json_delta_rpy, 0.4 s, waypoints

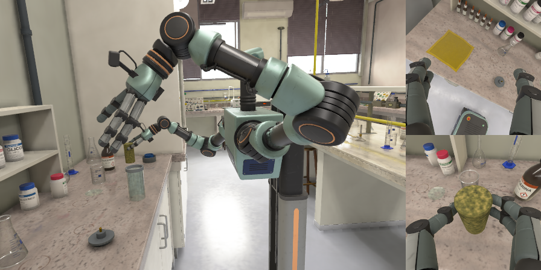R 641 -376 180, 83 19 -53, 21 -98 -1, 46, tips 0 -31 145, 12 32 146, -12 32 146. L 444 495 421, 67 12 -73, 39 -89 21, 126, tips 0 75 145, 12 -74 147, -12 -74 147. Base. Camera 267 990 493, -3 -98 -19, -100 4 -4

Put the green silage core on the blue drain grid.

{"right": {"position": {"x": -18.3, "y": -119.5, "z": -12.0}, "rotation": {"roll": 0.1, "pitch": 0.1, "yaw": -26.2}, "grip": 0.25, "thumb": {"thumb_x": 0.0, "thumb_y": 12.2, "thumb_z": -2.7}, "index": {"index_x": 0.0, "index_y": -9.6, "index_z": -1.6}, "middle": {"middle_x": 0.0, "middle_y": -10.6, "middle_z": -2.0}}, "left": {"position": {"x": -0.4, "y": 0.1, "z": 0.1}, "rotation": {"roll": 0.0, "pitch": -0.1, "yaw": 0.0}}, "base": {"forward": -0.2, "left": -0.2, "turn_left": 0.0}}
